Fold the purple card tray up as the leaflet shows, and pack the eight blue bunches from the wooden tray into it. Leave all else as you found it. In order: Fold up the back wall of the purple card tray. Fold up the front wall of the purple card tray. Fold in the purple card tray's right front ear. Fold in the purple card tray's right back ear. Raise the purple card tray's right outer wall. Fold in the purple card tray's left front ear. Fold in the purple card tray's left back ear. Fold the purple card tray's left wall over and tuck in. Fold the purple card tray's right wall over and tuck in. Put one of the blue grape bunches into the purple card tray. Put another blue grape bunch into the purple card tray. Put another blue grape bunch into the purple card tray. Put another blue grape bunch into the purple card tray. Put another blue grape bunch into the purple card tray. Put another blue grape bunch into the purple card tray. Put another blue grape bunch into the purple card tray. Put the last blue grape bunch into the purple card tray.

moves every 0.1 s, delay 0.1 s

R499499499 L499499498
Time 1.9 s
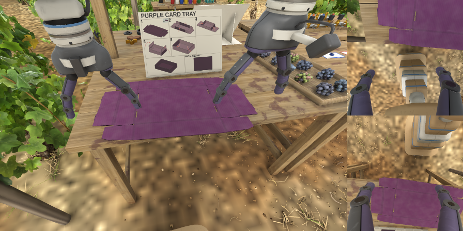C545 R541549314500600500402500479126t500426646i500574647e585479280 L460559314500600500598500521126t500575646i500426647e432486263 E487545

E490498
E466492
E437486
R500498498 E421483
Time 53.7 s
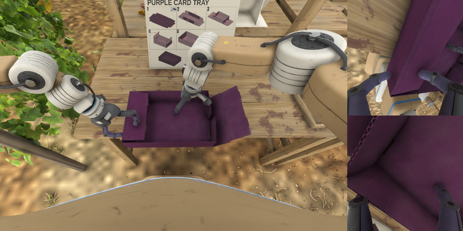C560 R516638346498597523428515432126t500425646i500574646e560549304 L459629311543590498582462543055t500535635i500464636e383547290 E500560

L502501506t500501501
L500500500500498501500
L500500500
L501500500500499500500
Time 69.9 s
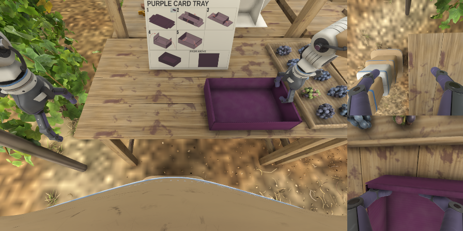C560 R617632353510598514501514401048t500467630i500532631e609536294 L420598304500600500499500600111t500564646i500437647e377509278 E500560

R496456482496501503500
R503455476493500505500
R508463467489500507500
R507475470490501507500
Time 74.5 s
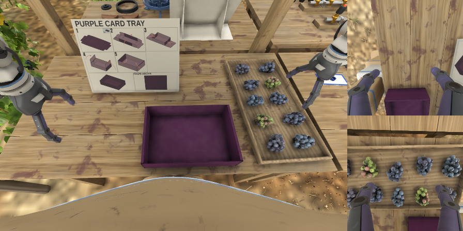C560 R613612345500600500503500400126t500425646i500574647e613524293 L416598300500600500494500600111t500564646i500437647e374509272 E497560

E399498
E384498
E387498
E407498
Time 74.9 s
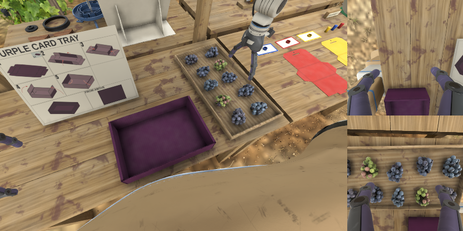C560 R562612380500600500541500409126t500425646i500574647e582524332 L397598264500600500457500590111t500564646i500437647e368509222 E475560

E441499
hold
hold
hold
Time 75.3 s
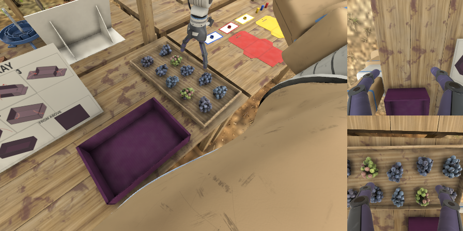C559 R522612391500600500563500422126t500425646i500574647e553524350 L392598236500600500435500576111t500564646i500437647e375510189 E460559

hold
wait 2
R505501483500490500500t500505500i500494500
R510504466500480500500t500512500i500488500
R513505455500473501500t500512500i500488500
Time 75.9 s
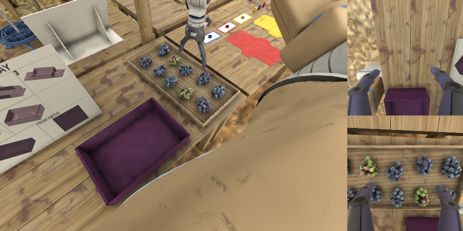C560 R522613388501600500568499426126t500427646i500572647e555523350 L392598235500600500435500576111t500564646i500437647e376510188 E460559

R514505452500471501500t500510500i500489500
R514506450500470500500t500507500i500489500
R514507450500470500500t500505500i500489500
R514507449499469500500t500505500i500491500
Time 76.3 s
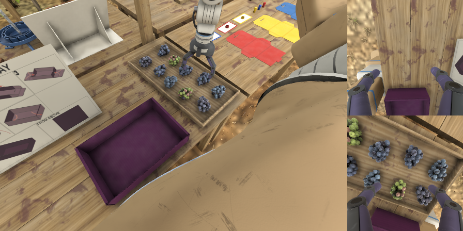C559 R528616366500600501594501466096t500442647i500555647e574524347 L392598235500600500435500576111t500564646i500437647e376510188 E460559

R514508451499470500500t500506500i500496500
R512511460499476500500t500507500i500497500
R509513470499483500500t500504500i500488499
R505508483499490500500t500500499i500499500
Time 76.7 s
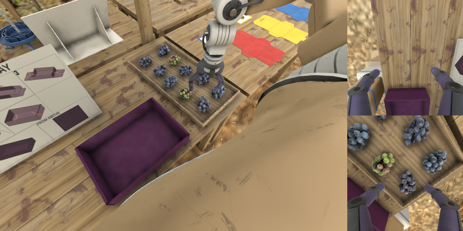C559 R533621348499600501600501505082t500450647i500548647e581527345 L392598235500600500435500576111t500564646i500437647e375510189 E460559

Rt500502500
R501499498t500502500
Ri500502500
R500501499t500504500i500496500
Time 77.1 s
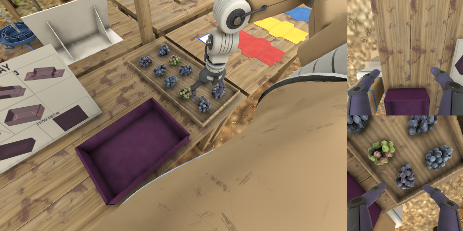C559 R534622345499600500599501511079t500451646i500547647e581528345 L392598235500600500435500576111t500564646i500437647e376510188 E460559

R500515498t500504500
R501530497500501499500t500504500i500496500e492520504 Le500499501
R501534498t500503500i500495500
R501531499i500495500
